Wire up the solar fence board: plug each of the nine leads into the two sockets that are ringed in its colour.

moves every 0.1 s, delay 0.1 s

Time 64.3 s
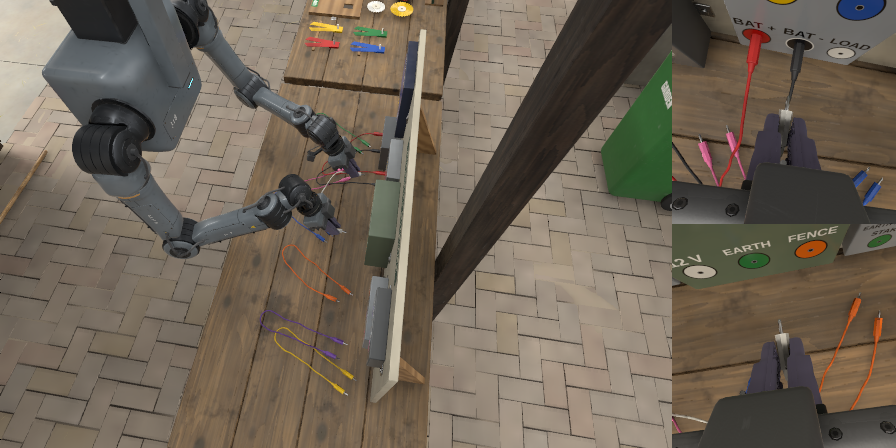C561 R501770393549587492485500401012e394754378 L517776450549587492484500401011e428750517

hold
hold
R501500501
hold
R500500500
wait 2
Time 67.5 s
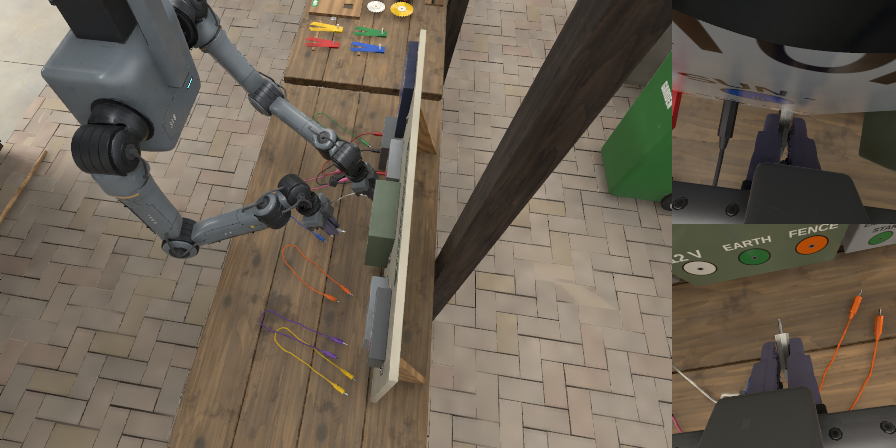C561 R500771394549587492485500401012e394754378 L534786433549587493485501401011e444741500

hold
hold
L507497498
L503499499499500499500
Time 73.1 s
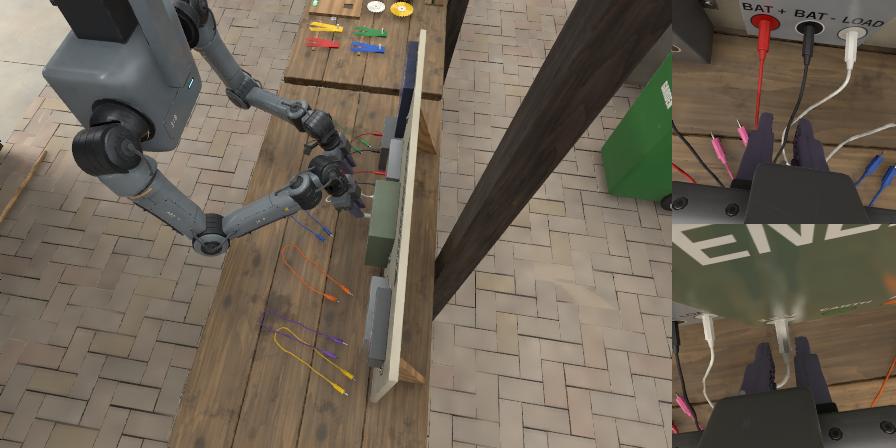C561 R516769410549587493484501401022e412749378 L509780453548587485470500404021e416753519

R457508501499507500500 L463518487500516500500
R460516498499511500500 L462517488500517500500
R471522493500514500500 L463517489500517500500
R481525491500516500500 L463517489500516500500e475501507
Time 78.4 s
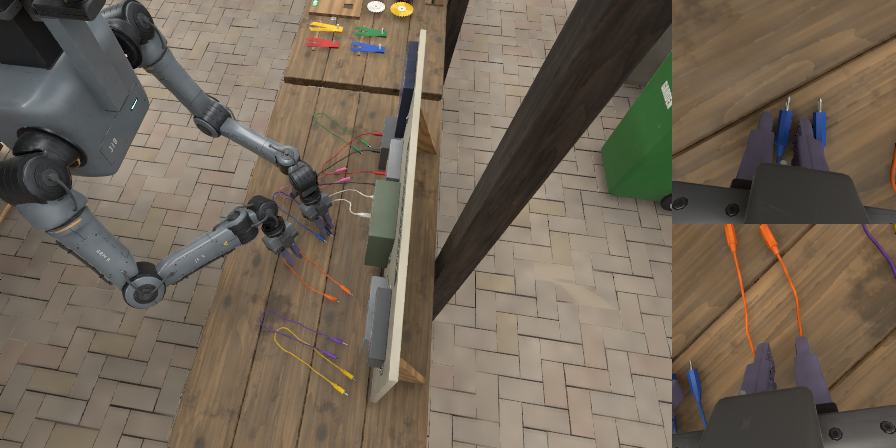C561 R469794379537587467432500426022e378745341 L493810414534586463427500432021e401747482

hold
hold
L500500500500500500479
hold
hold
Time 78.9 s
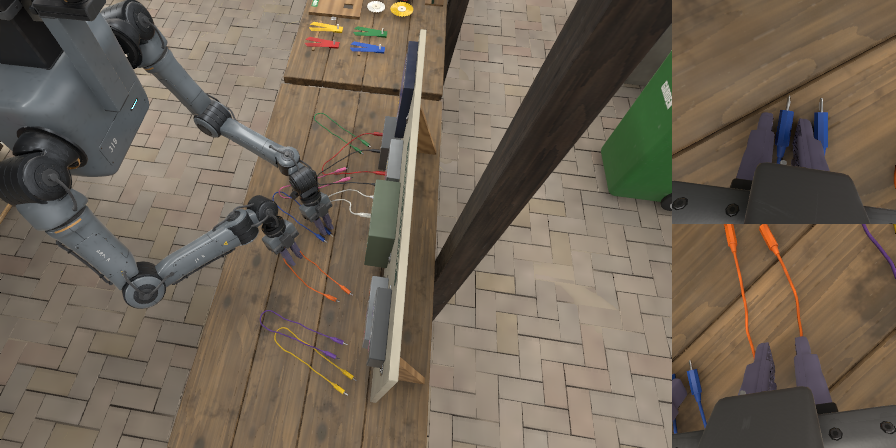C561 R469794379537587467432500426022e378745341 L493811414534587463427500432021e401748483

hold
hold
hold
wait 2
R498498498500494500500 L498485500500499500500
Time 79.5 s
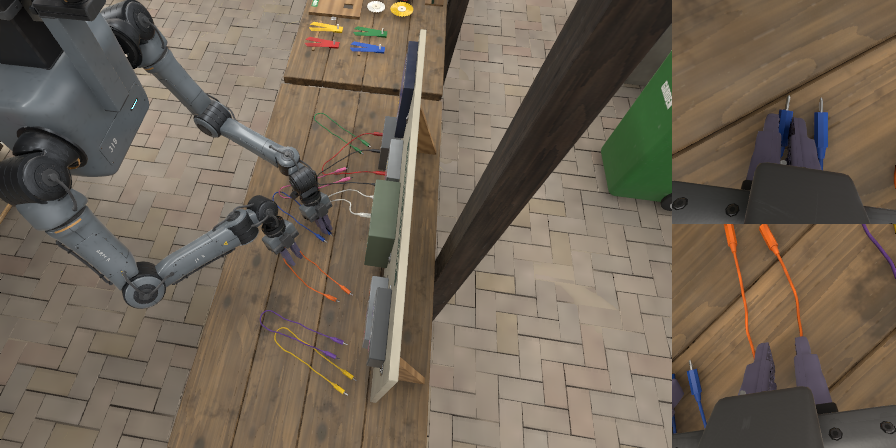C561 R469794379537587467433500425022e378745341 L493810414534587463427500432011e401748483

R496497496500488500500 L495469501499498499500
R493497494500485500500 L491459501498496497500
R492496494500483500500 L491453502496492495500
R493495493500483500500 L491448502495490494500
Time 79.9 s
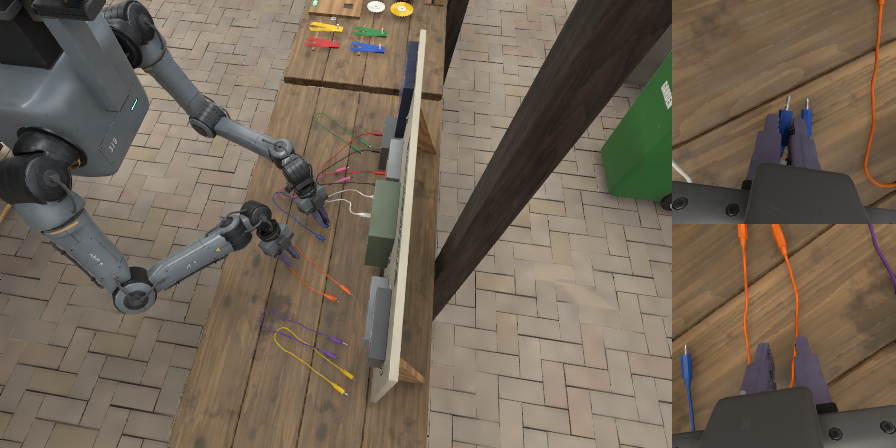C561 R466793377543587475450500413022e370746336 L490793415541584463432501427011e394751485

R493496493500483500500 L491447501494489493500
R493496494500482500500 L492447501494489493500
R493496495500483500500 L491447502495489493500
R494497495500486500500 L491446502495489493500
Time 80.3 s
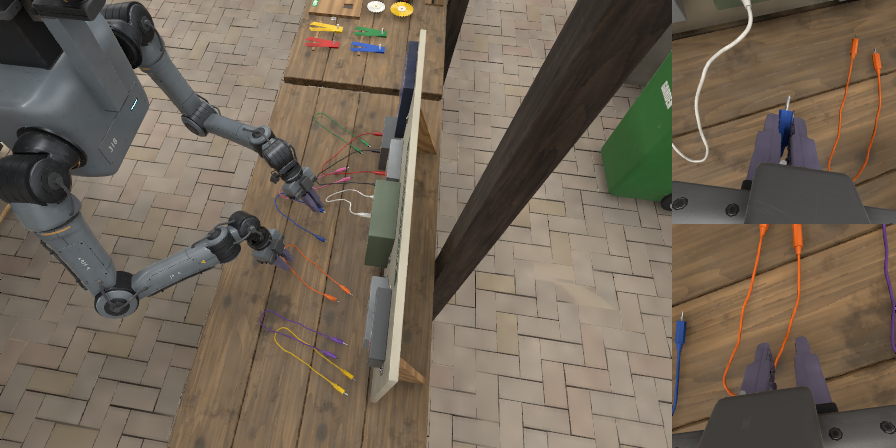C561 R463791374549587489477500403022e360748335 L485767416557574465447501415011e388753490

R496498496500490500500 L492447502494490493500
R498498498500494500500 L493447502494491493500
L494447502495492492500
L496446501495494491500
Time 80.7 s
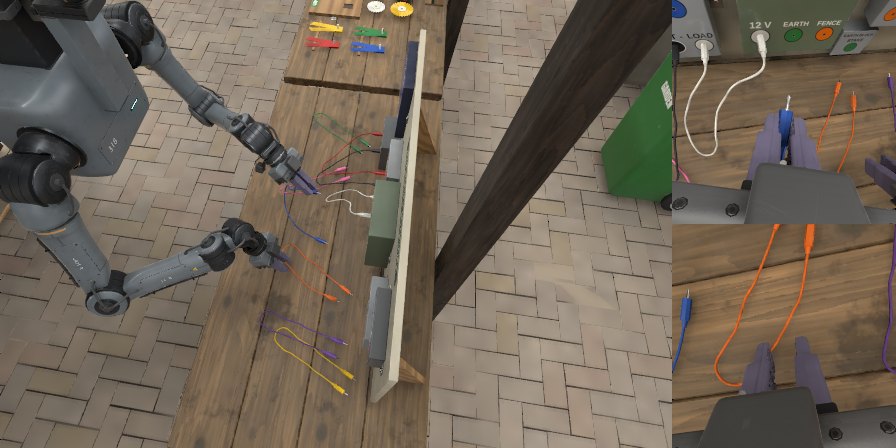C561 R462790373549587493485500401022e357749337 L482746416568565467458499409011e397749501

L498445501495496491500
L499445500494498490500
L500445499495500489500
L501445499496501489500
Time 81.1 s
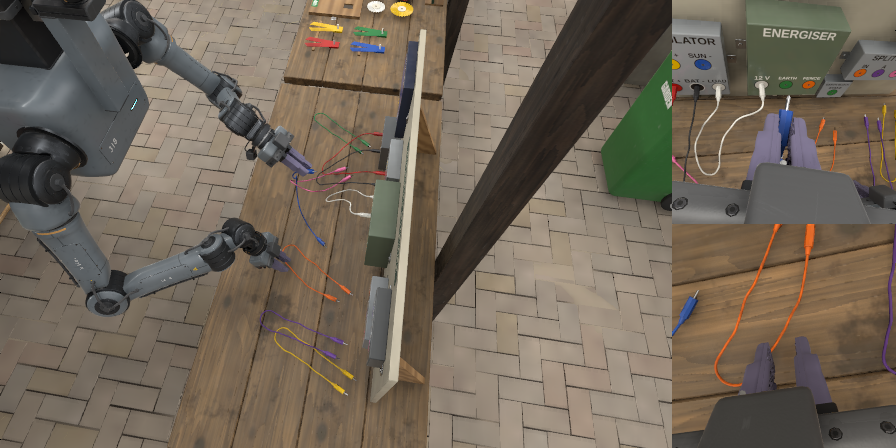C561 R462790373549587493485500401022e357749337 L481721417579551465461498408011e411741507

L502445499495502489500
L501444499495502488500
L501444499495501488500
L502444500495501488500
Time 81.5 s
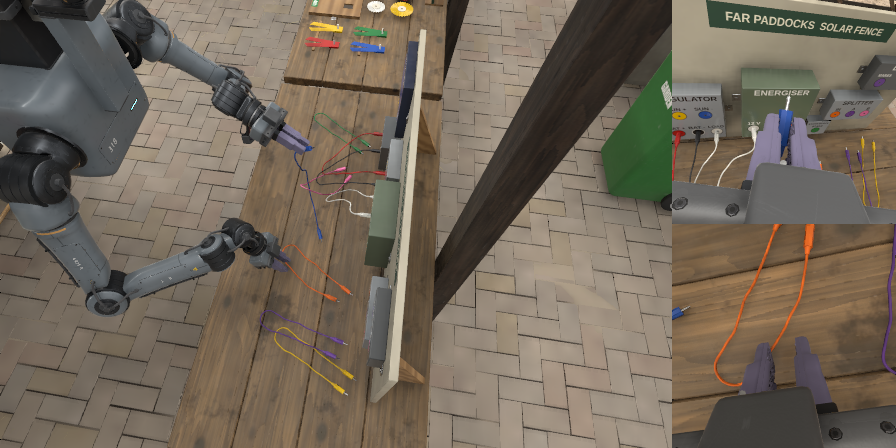C561 R462790373549587493485500401022e357749337 L482693416586532460458498409011e420734507

L501444499495502488500
L500444498495502488500
L501445499495501489500
L501453500496501491500
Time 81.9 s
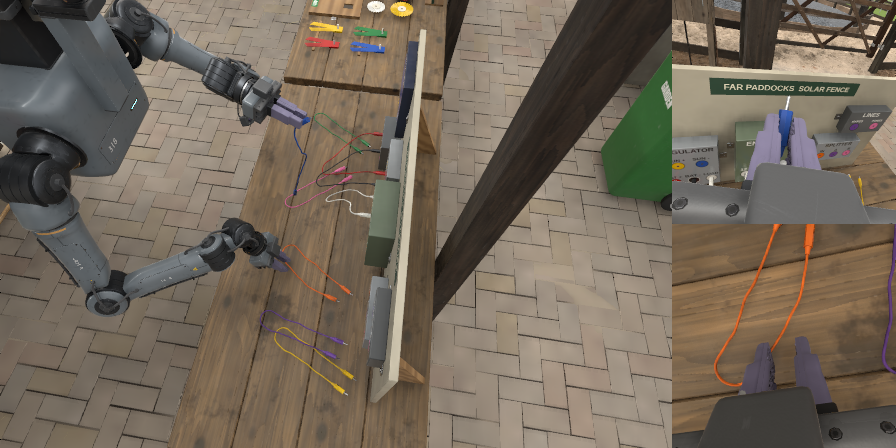C561 R462790373549587493485500401022e357749337 L482669416589514456456499410011e428727503

L500465500497501493500
Re503497495 L500481500498500496500
hold
L501500500500500499500
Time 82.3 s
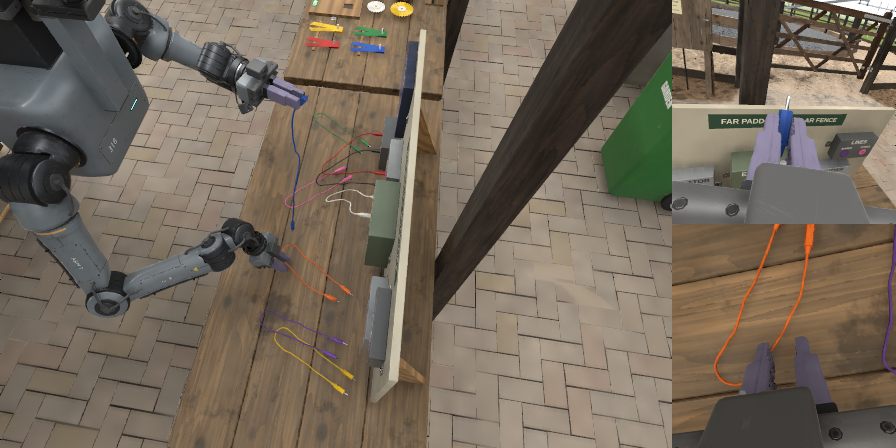C561 R462790373549587493485500401022e358748335 L482662416589508456456500410011e430724501

R499501501500500500500
hold
hold
hold
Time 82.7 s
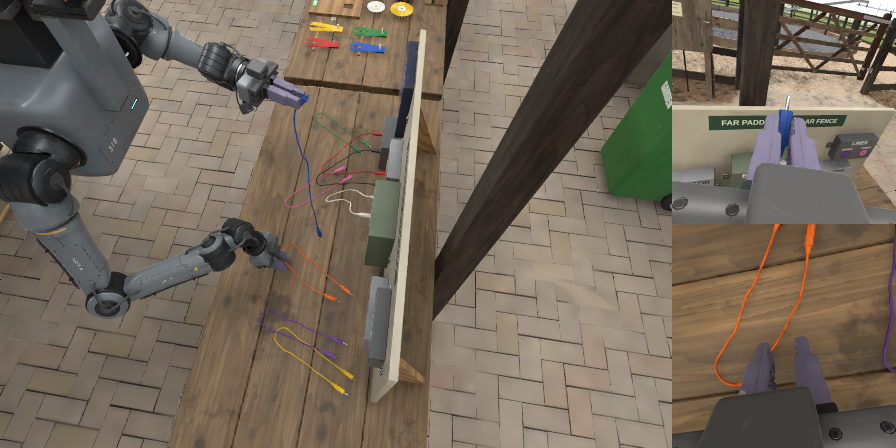C561 R462790373549587493485500401022e358748335 L482662416589508456455500410011e431724502

hold
hold
R501500500
hold
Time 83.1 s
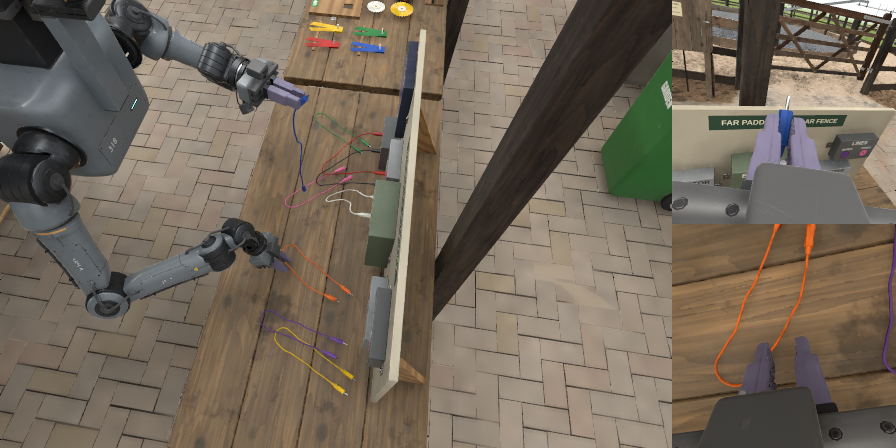C561 R462790373549587493485500401022e358748335 L482662416589508456455500410011e431724502

hold
hold
hold
hold
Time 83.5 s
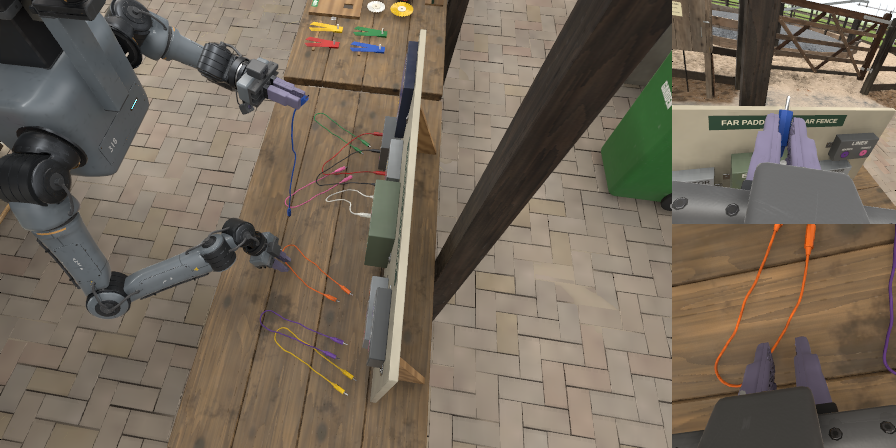C561 R462790373549587493485500401022e358748335 L482662416589508456455500410011e431724502

hold
hold
hold
hold
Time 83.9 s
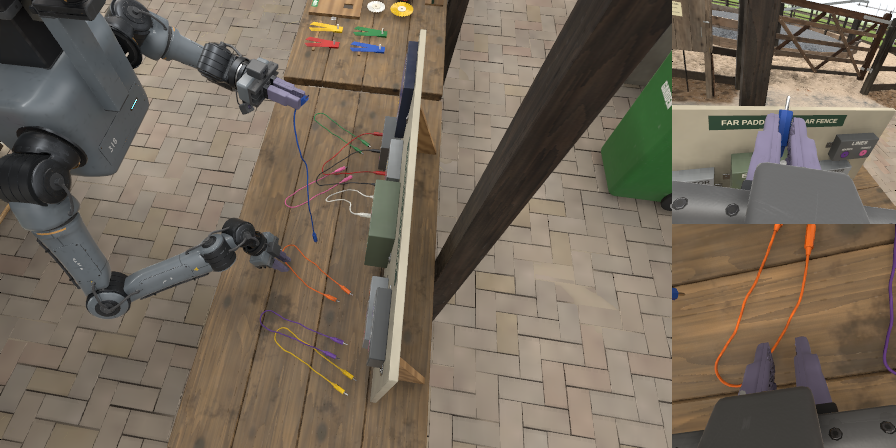C561 R462790373549587493485500401022e358748335 L482662416589508456455500410011e431724502

hold
L507513492502500504500
L514527485503499507500
L512534485503499508500
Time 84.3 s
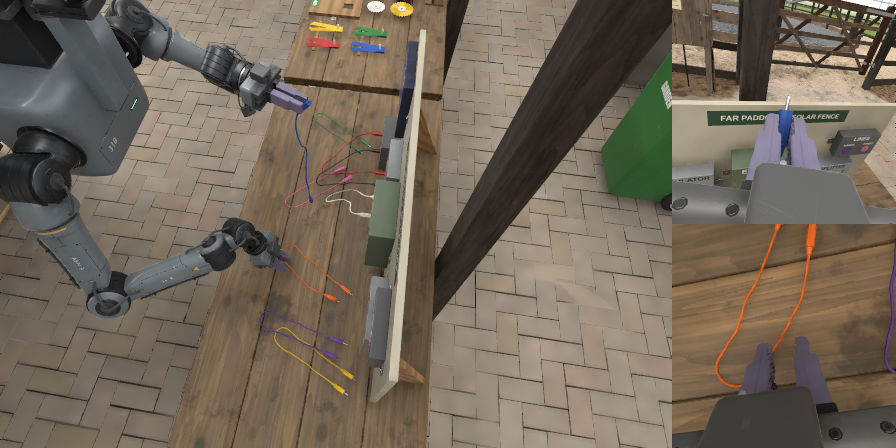C561 R462790373549587492485500401022e358748335 L486670411589515457456499410011e430725500

L506535491504500508500
L497536495503501507500
R499500500 L490535499503501506500
L486538503504501507500
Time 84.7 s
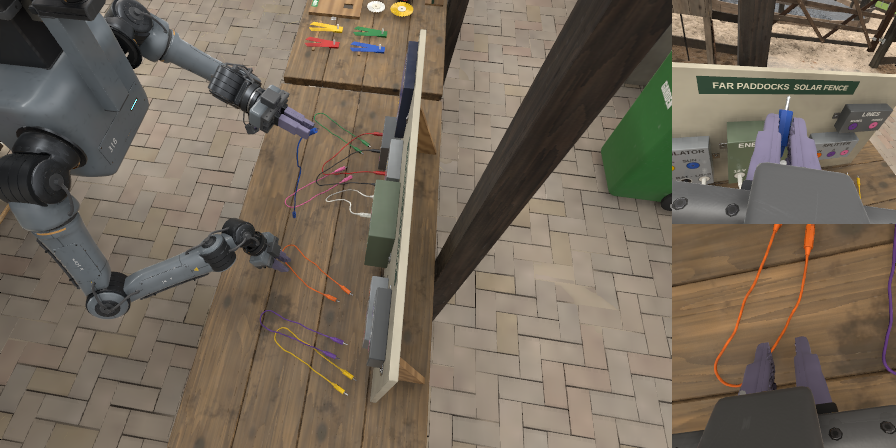C561 R462790373549587493485500401022e358748335 L484685410586527457455499411011e426729500

L483543505504501509500
L480547506504501510500
L477550507504501511500
L477551509505501511500
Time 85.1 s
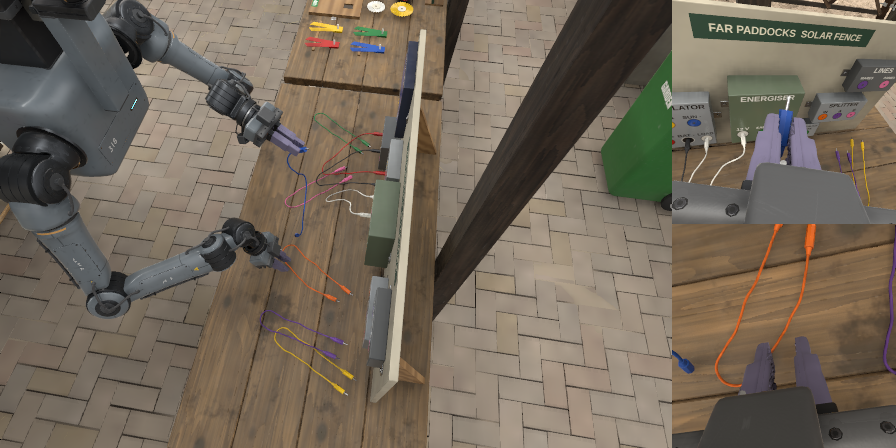C561 R462790373549587493485500401022e358748335 L476704412581540457454498411011e416738505

L477551509505501511500
L477551508505501511500
L476550508505501511500
L476550508505501511500
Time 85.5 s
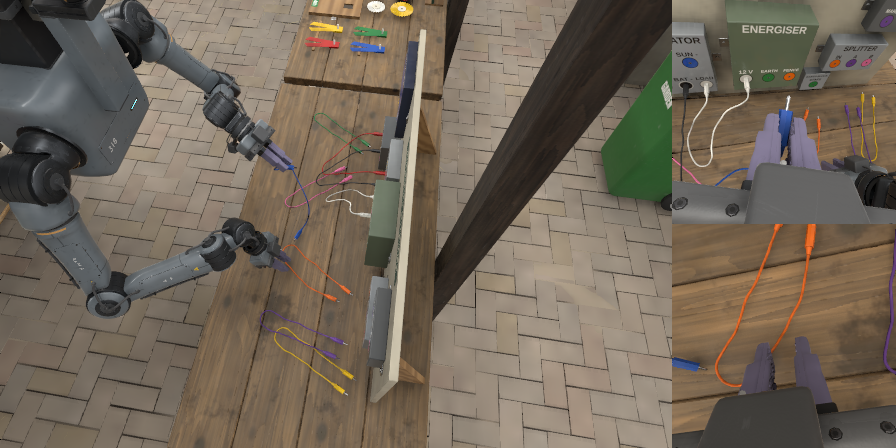C561 R462790373549587493485500401022e358748335 L464729417571558460453497412011e403745511

L477549508505500511500
L480542507504500509500
L485532506503500507500
L492517503
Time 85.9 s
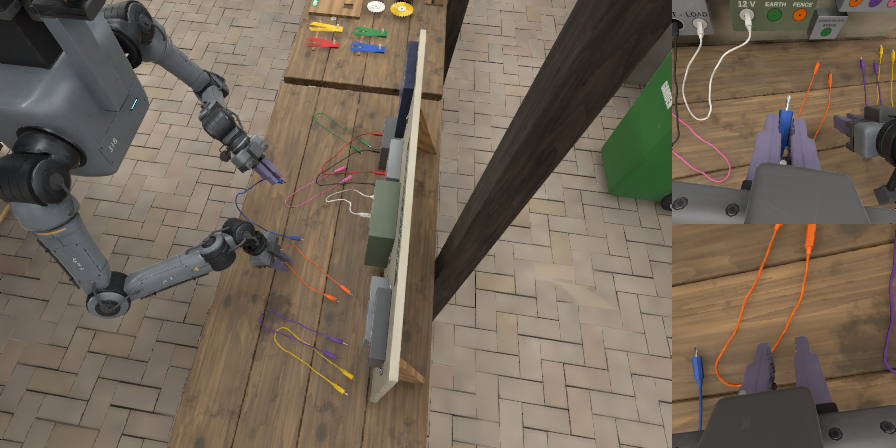C561 R462790373549587493485500401022e358748335 L456746420563569464454496412011e393748515

hold
L501500500500501501500
hold
hold
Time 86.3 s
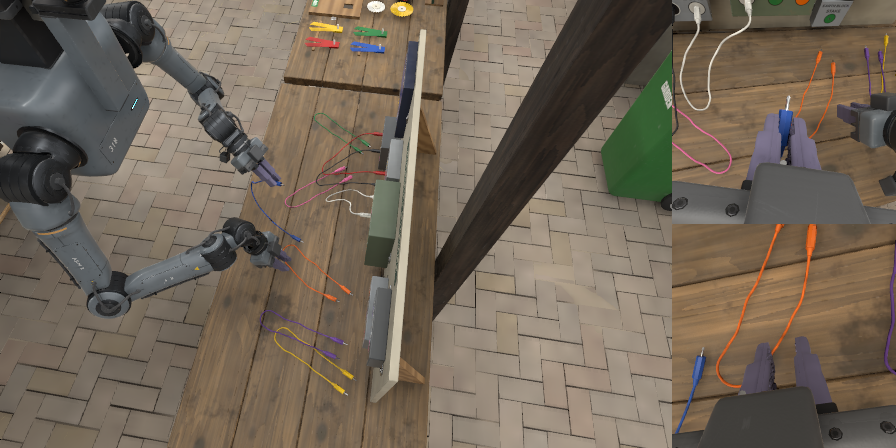C561 R462790373549587492485500401022e358748335 L456747419562569463453495412011e388750513

hold
hold
hold
hold
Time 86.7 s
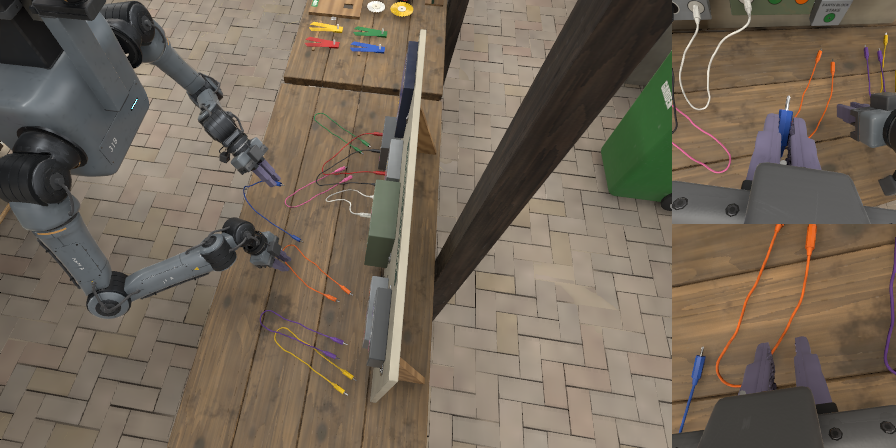C561 R462790373549587493485500401022e358748335 L456746419562569463453495412011e389750513

R501503516500505500500 L508512512502496502500
R501506534500510500500 L516526523503493505500
R501507544500513500500 L520534530503492506500
R500509546500515500500 L520538532504491507500
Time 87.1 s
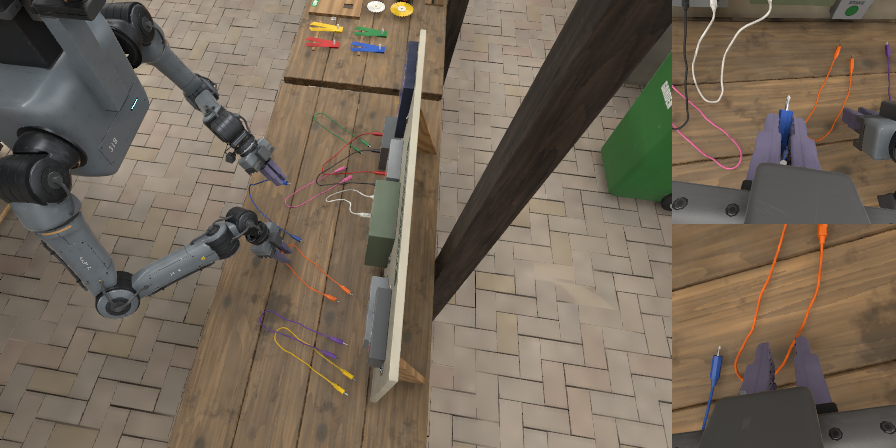C561 R462792386548587486472500404022e367746336 L462756428560574470461495408011e381752512

R500509548500516500500 L523538533504490507500
R501508548500515500500 L524538534504490507500
R500507541500512500500 L522539534504490508500
R499505532500509500500 L521537533504491507500
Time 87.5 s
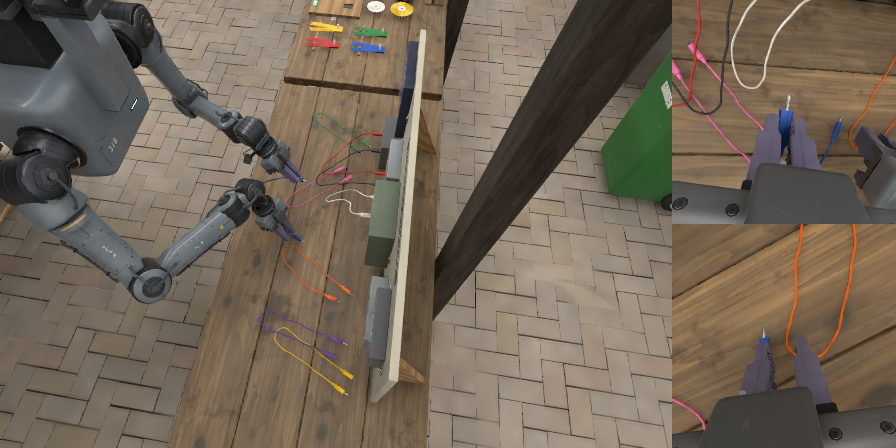C561 R463796406544586476451500413022e383744347 L472774443555582484475497403011e375754507

R499503517500505500500 L518531527504492506500
R500501505 L513524521503494505500
L507513511501496503500
hold
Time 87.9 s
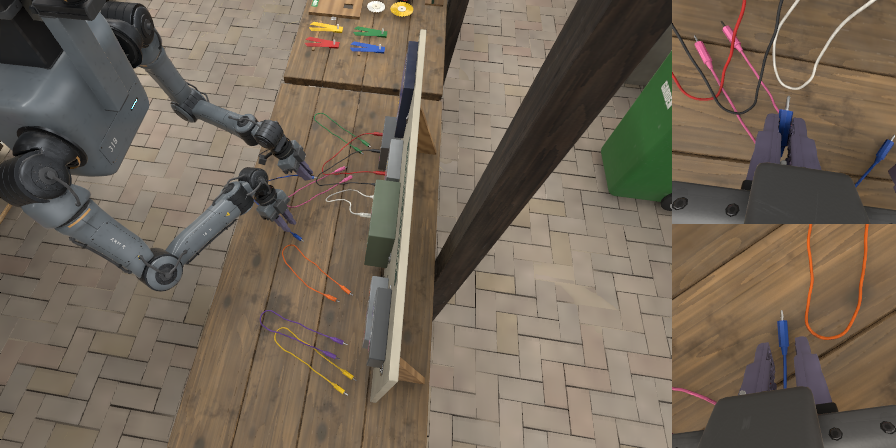C561 R462797410543586473447500415022e386744351 L478784452549587492484499401011e376754504

L500500501
hold
hold
hold
hold
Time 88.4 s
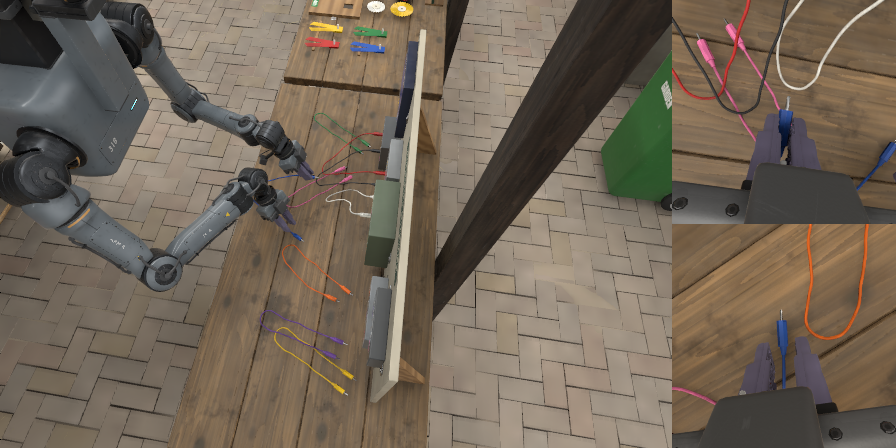C561 R462797410543586474448500415022e386744351 L478784452549587492485500401011e376754504

R500500499
hold
hold
hold
R506509499500504500500
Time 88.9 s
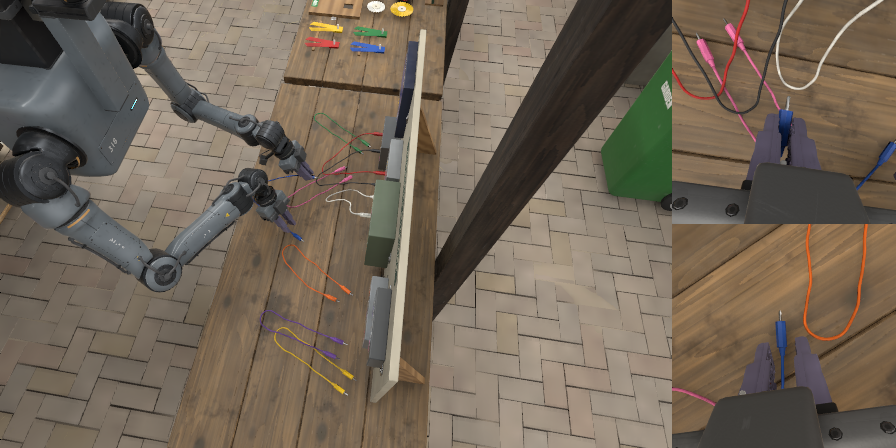C561 R462797410543586474448500415022e386744351 L478784452549587492485500401011e376754504

R512519497500508500500
R512521497500507500500
R508520498500504500500
R503519498500502500500
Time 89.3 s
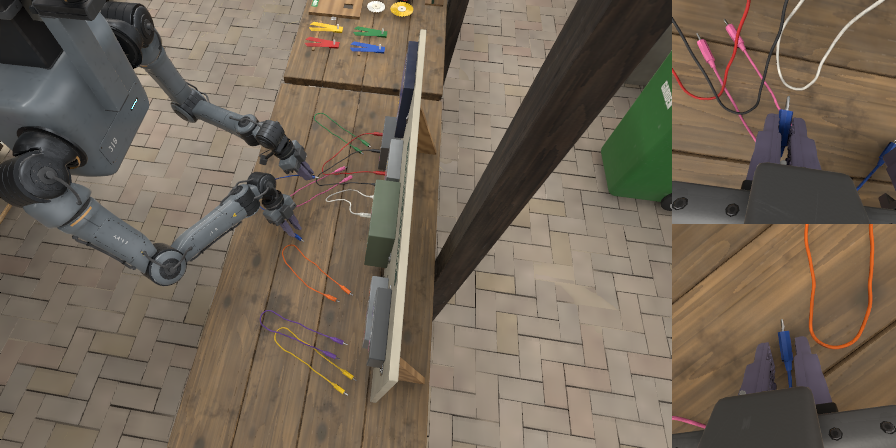C561 R467806408540587470440500420022e388744356 L478784452549587492485500401011e376754504

R502516499
R501510499
R500505500
hold
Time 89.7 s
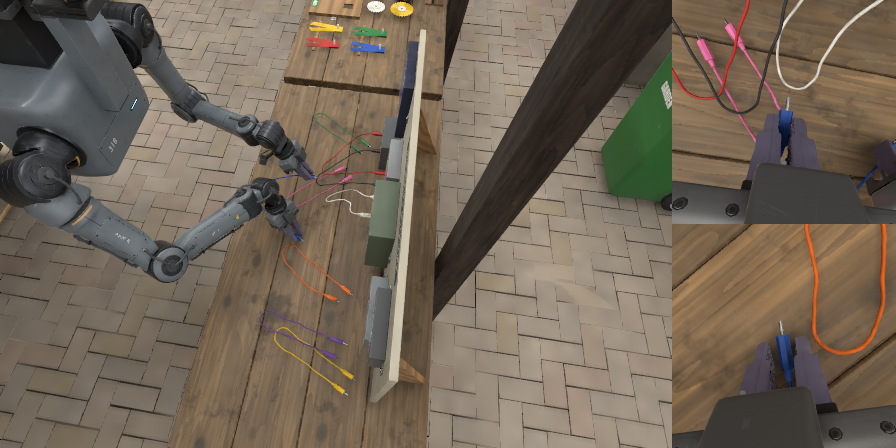C561 R467810408540587469439500421022e389744357 L478784452549587492485500401011e376754504

hold
R500500500500500500478
hold
hold
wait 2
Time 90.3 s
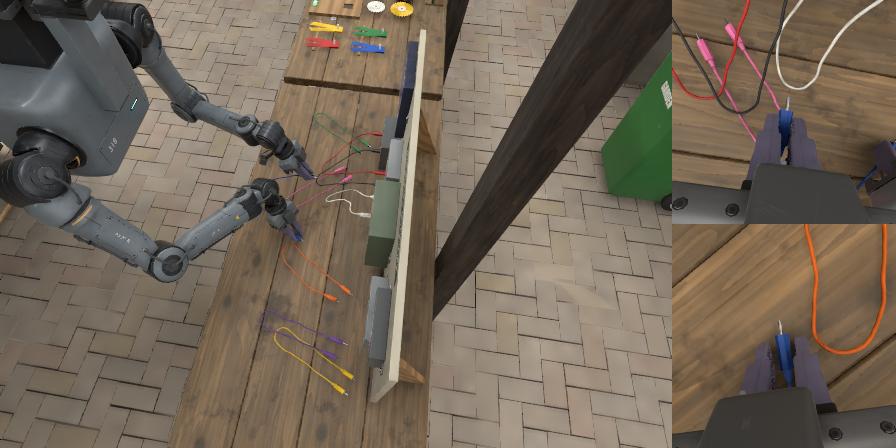C561 R467811408540587469439500421012e389744357 L478784452549587492485500401011e376754504

hold
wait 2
R498487499 L508489494
R498473496500499500500 L517478489
R505468484500495500500 L523471484
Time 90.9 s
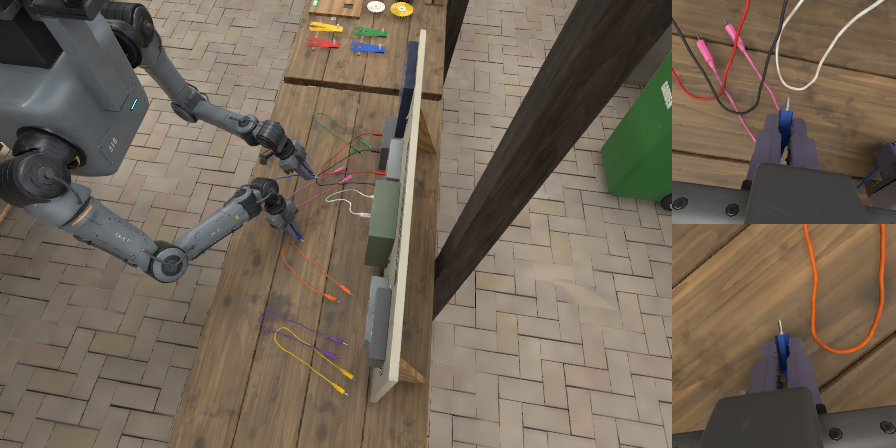C561 R466807408540587470440500420011e388744354 L480781451550587492485500401011e380754502

R511468474500492500500 L525468483
R513469468500491500500 L526466482
R515470466500491500500 L526466483
R516470466500490500500 L525466483501499500500
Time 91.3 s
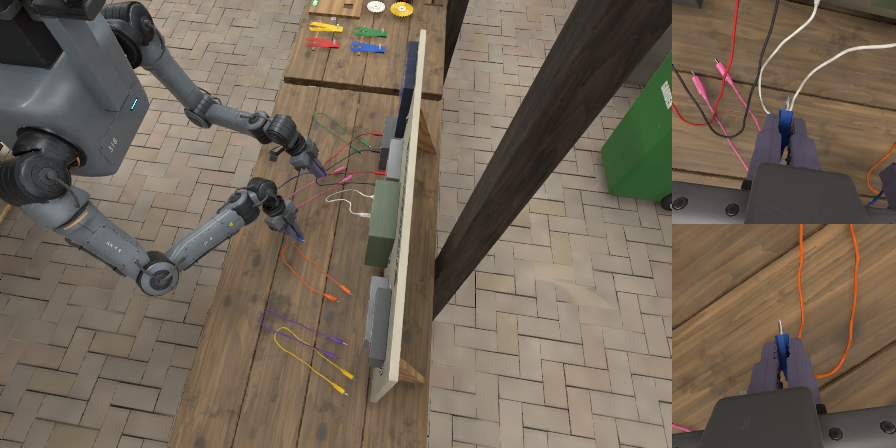C561 R472791394544587476451500413011e382745346 L493765442549587492485500401011e395750493

R516469466500490500500 L524467484
R516470466500490500500 L520473487
R516470467499490500500 L515481491
R516470467499490499500 L507490495
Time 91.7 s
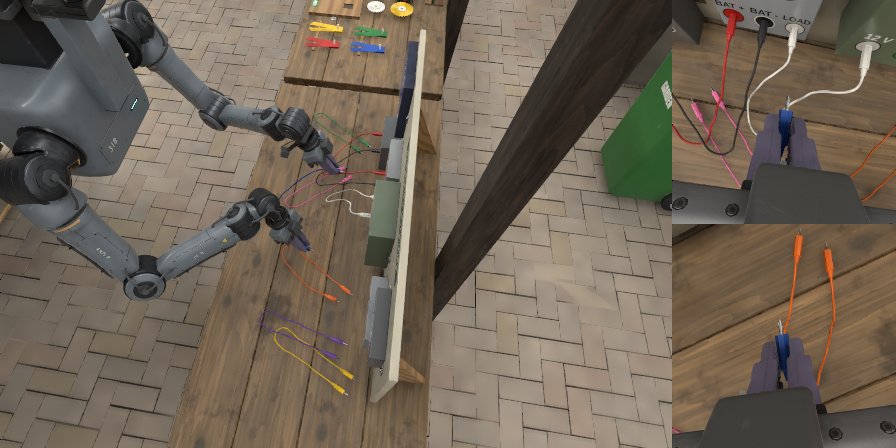C561 R478779381546587483464500407011e375748348 L501754437549587493486500401011e407745486

R516469466500491499500
R515470465500491500500 L500500500
R515471467500491500500
R513475472499492500500
